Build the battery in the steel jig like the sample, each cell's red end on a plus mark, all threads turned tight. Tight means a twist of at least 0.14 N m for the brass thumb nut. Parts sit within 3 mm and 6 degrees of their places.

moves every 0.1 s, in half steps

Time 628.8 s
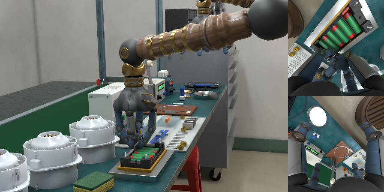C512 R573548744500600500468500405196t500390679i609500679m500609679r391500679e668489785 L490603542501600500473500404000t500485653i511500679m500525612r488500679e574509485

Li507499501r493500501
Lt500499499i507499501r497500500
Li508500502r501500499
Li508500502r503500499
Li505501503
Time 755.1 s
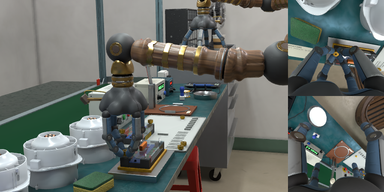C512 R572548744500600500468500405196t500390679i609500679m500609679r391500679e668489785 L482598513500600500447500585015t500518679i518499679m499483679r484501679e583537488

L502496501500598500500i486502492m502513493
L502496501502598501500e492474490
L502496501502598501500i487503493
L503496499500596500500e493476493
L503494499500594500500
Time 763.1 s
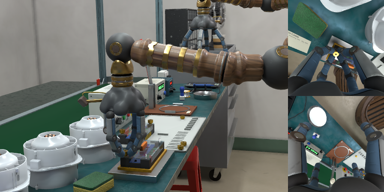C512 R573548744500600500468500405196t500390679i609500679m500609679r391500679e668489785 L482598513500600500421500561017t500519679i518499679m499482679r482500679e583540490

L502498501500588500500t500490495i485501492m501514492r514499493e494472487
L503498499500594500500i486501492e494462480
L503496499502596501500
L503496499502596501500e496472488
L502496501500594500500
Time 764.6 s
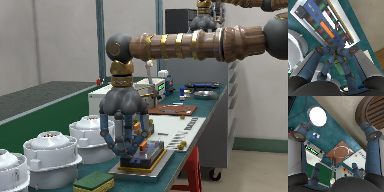C512 R573548744500600500468500405196t500390679i609500679m500609679r391500679e668489785 L482598513500600500596500473016t500518679i518500679m500482679r482500679e582520481

L503496502500594500500e493482500
L502496501500592500500
L503496499500592500500
L503496499500592500500e492484502
L502498501500592500500
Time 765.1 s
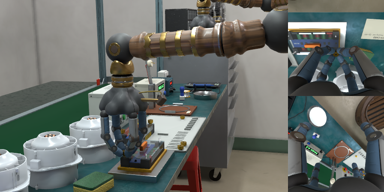C512 R572548744500600500468500405196t500390679i609500679m500609679r391500679e668489785 L482598513500600500538500408016t500518679i518500679m500482679r482500679e581516480

L502496501500590500500e491484504
L502496501502590501500
L502496501502592501500
L504496500500592500500e493488503
L504498500500590500500
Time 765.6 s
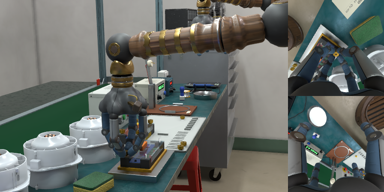C512 R572548744500600500468500405196t500390679i609500679m500609679r391500679e668489785 L482598513500600500461500408016t500518679i518500679m500482679r482500679e580512479

L502498501500590500500e492490505
L502496501500592500500
L502496501500592500500e492490505
L503498499500590500500
L503496499502590501500e493488503
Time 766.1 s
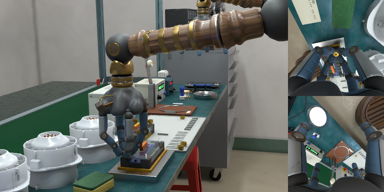C512 R572548744500600500468500405196t500390679i609500679m500609679r391500679e668489785 L482598513501600500404501473016t500518679i518500679m500482679r482500679e580510479

L503496499502586501500t500491495m502513494e492476502
L502498501499552502500
L502496501499516502500
hold
hold
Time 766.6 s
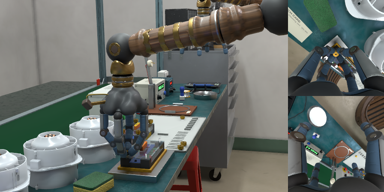C512 R573548744500600500468500405196t500390679i609500679m500609679r391500679e668489785 L482598513500600500402500522016t500517679i518500679m501482679r483499679e579506479

L503496499500496500500t500493497i490500495m500510495r510501495
L503496499500488500500t500498499i496500498m500504498r503500498
L502498501500456500500t500501500i501500500m500499500r499500500
L502498501500422500500i501500500m500498500r499500500e497504505
L502498501500408500500t500502500i502499500m499498500r498501500e498516506
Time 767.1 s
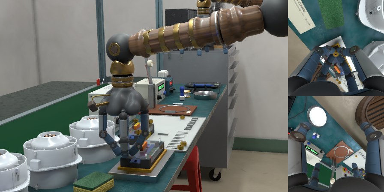C512 R573548744500600500468500405196t500390679i609500679m500609679r391500679e668489785 L482598513500600500401500488018t500519679i519501679m501481679r481499679e579507479

L502496501500406500500t500503500i503499500m499497500r497501500
L503498499500406500500t500505500i506499500m500494500r494500500
L502498501500408500500m500495500r495500500e496512507
L504498500498408499500t500503500i503500500
L503496502498406499500r499501500
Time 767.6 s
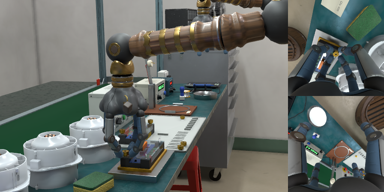C512 R573548744500600500468500405196t500390679i609500679m500609679r391500679e668489785 L482598513500600500441500420029t500524679i524500679m501476679r476499679e580512479

L502498501500406500500e495512508
L502498501500408500500
L503498499500408500500e496510507
L502498501500406500500
L502496501500406500500
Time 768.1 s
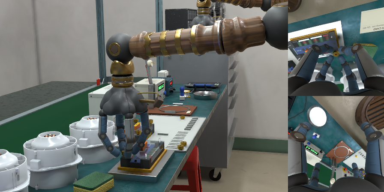C512 R573548744500600500468500405196t500390679i609500679m500609679r391500679e668489785 L482598513500600500536500407030t500525679i525500679m501475679r475500679e581515480

L502498501500408500500e497514508
L503498499500408500500
L503498499500406500500e495512508
L502500501500406500500
L502498501500408500500
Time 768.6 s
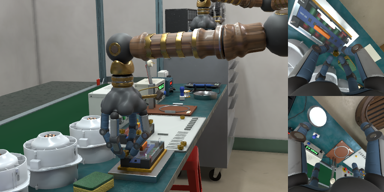C512 R573548744500600500468500405196t500390679i609500679m500609679r391500679e668489785 L482598513500600500596500471030t500525679i525500679m501475679r475500679e582519481

L503498502498408499500e495516511
L502496501498406499500
L502498501500406500500e496514510
L503498499499408502500
L503496499499408502500
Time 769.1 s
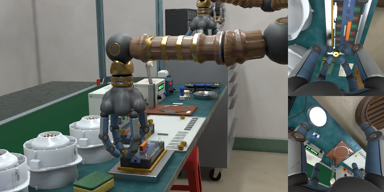C512 R572548744500600500468500405196t500390679i609500679m500609679r391500679e668489785 L482598513500600500587500550030t500525679i525500679m501475679r475500679e582524482

L503498502500408500500e497520512
L502498501500406500500
L502498501500406500500e496520514
L503500502500408500500
L503498499499408502500e499520513
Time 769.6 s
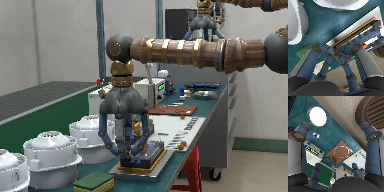C512 R572548744500600500468500405196t500390679i609500679m500609679r391500679e668489785 L482598513501600500514500599030t500525679i525500679m501475679r475500679e583530485

L503498499500406500500
L501496498500404500500e495520516
L502500501500404500500
L502498501497402501500
L503498502498414499500
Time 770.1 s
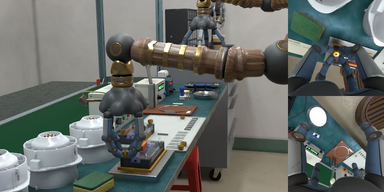C512 R572548744500600500468500405196t500390679i609500679m500609679r391500679e668489785 L482598513500600500422500563030t500525679i525500679m501475679r475500679e584538489

L503498502500454500500
hold
hold
hold
Lt500496500i495500500m499505499r504500500
Lt500495500i494500500m499506500r505500500
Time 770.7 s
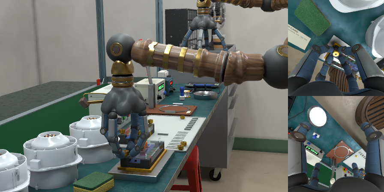C512 R573548744500600500468500405196t500390679i609500679m500609679r391500679e668489785 L482598513500600500411500546029t500524679i524500679m500475679r476500679e584540490

L502496501500504500500t500495500m500506500r505500500
L502496501500510500500t500495500i494500500m500506500r506500500
L503498499500520500500t500495500i494500500m500506500r506500500
L503498499500534500500t500495500i499500499m500502499r506500500e495486497
L502498501500562500500t500498498i495500497m500505497r504500497e494472487
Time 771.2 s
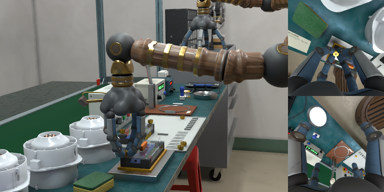C512 R573548744500600500468500405196t500390679i609500679m500609679r391500679e668489785 L482598513500600500418500557017t500518680i518499681m500482680r482500680e583538489

L502500501500584500500t500494496i490501494m501510494r509499494
L503498499500594500500t500492494i485501492m501515492r512499492e493472489
L503498499502596501500t500491495i485501492m502515492r514499492
L503496499502596501500r513498493e494474491
L502496501500594500500i486502493
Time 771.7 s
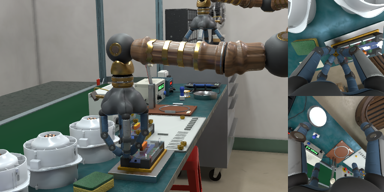C512 R572548744500600500468500405196t500390679i609500679m500609679r391500679e668489785 L482598513500600500496500600014t500517678i517499679m499483679r484501679e583531485

L502496501500594500500e492476495
L502496501502596501500
L503496499502596501500e494478494
L502496501500596500500
L502496501500596500500e488478500
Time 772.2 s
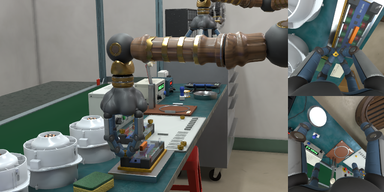C512 R572548744500600500468500405196t500390679i609500679m500609679r391500679e668489785 L482598513500600500571500570014t500517679i517500679m499483679r484501679e583525482

L502496501500594500500
L503496499500594500500e491480499
L503496499500596500500
L502496501500596500500e489482502
L502496501500594500500
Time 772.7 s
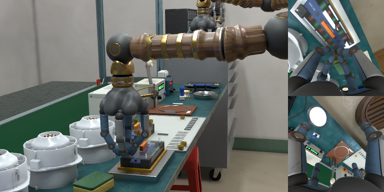C512 R572548744500600500468500405196t500390679i609500679m500609679r391500679e668489785 L482598513500600500597500476014t500517678i517500679m499483679r484501679e582520481

L502496501500592500500e489482502
L503496502500592500500
L503496502500592500500
L503496499500592500500e492484502
L503496499500590500500
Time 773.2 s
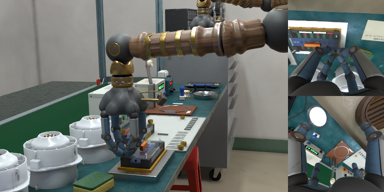C512 R572548744500600500468500405196t500390679i609500679m500609679r391500679e668489785 L482598513500600500542500409014t500517678i517500679m499483679r484501679e581515480

L503496499500590500500e491484504
L502496501500592500500t500491495m503514493r513497493
L502496501499592502500
L504496500499574502500e497492501
L504496500500536500500
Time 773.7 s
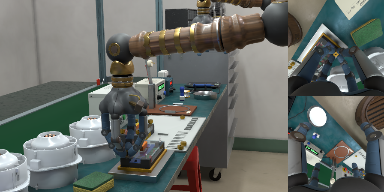C512 R572548744500600500468500405196t500390679i609500679m500609679r391500679e668489785 L482598513500600500461500408014t500517678i517500679m499483679r483501679e580512479

hold
hold
L502496501500540500500
L503496499500576500500e492490505
L503496499502556501500
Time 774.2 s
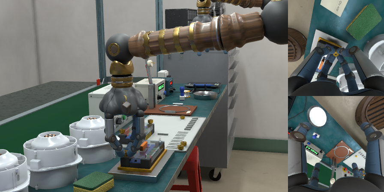C512 R572548744500600500468500405196t500390679i609500679m500609679r391500679e668489785 L482598513501600500433500426014t500517678i517499679m499483679r483501679e580511480

L503496499499520502500
L503496499499504502500t500492496i487504493m504513493r512497494
Lt500491495i486504492m505514492r513496492
hold
L502496501500504500500
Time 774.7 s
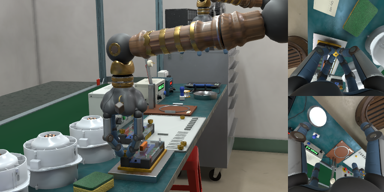C512 R573548744500600500468500405196t500390679i609500679m500609679r391500679e668489785 L482598513500600500427500432014t500517678i517499679m499483679r483501679e580511479

L502496501500536500500r513496493
L502496501500572500500e492490505
L503496499500560500500t500494497i490504495m505510495r509496496
hold
Lt500493496i489505494m506511494r511495494
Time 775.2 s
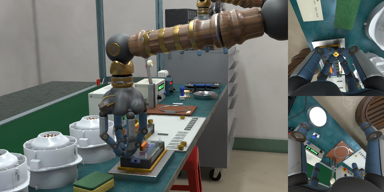C512 R572548744500600500468500405196t500390679i609500679m500609679r391500679e668489785 L482598513500600500407500464014t500517679i517499679m498483679r483501679e580509479

Lt500491496i488505494m506513493r513495493
L502496501500504500500t500491495i486505493m506514492r514495492
L502496501500534500500
L503496502499570502500m507514492
L504496500499562502500r514494492e496496502
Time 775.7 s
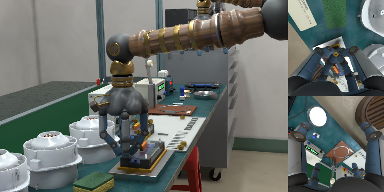C512 R572548744500600500468500405196t500390679i609500679m500609679r391500679e668489785 L482598513500600500400500496014t500517679i517499679m499483679r483502679e580509479

L503496499500528500500
Li487507492
hold
Li488504493m504512493r513496493
L502496501500498500500t500496498i495503497m503506497r506497497
L502496501500494500500t500501500i500500501m501500500r500499500
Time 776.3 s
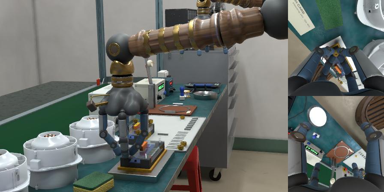C512 R572548744500600500468500405196t500390679i609500679m500609679r391500679e668489785 L482598513500600500400500501015t500517679i517498679m498483679r483502679e579509479

L504496500500468500500i501500500m500499500r499500500
L504496500500432500500t500502500i502500500m500498500r498500500e494504506
L502498501500414500500t500502499i502500499m500498499r498500499
L502498501499408502500t500504500i504500500m500496500r497500500e497508505
L502498501500408500500t500505500i506501500m501494500r494499500
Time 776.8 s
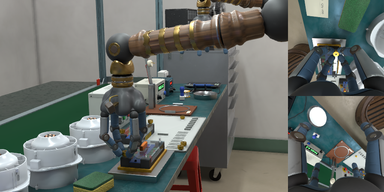C512 R573548744500600500468500405196t500390679i609500679m500609679r391500679e668489785 L482598513500600500419500442022t500521679i520498679m498480679r480502679e580510479

L502498501500408500500i505501500r495498500
L502498501500408500500m501497500r497498500e496510507
L502498501500408500500m501499500
L503498499500408500500i500501500
L504498500500408500500e496512507
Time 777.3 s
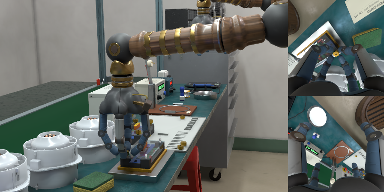C512 R573548744500600500468500405196t500390679i609500679m500609679r391500679e668489785 L482598513500600500495500400030t500525679i525500679m500475679r475500679e581514480

L502496501500408500500
L502496501500408500500e496508507
L502498501500416500500
L502498501498452499500
L502500501500486500500
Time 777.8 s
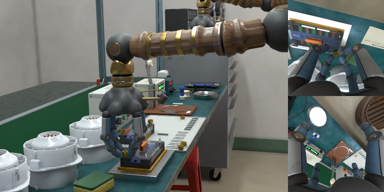C512 R573548744500600500468500405196t500390679i609500679m500609679r391500679e668489785 L482598513500600500564500424030t500525679i525500679m500475679r475500679e581516480

hold
hold
L504496500500502500500t500497500i496500500m500504500r504500500
Lt500495500i494500500m500506500r505500500
L504496500500504500500t500495500r506500500
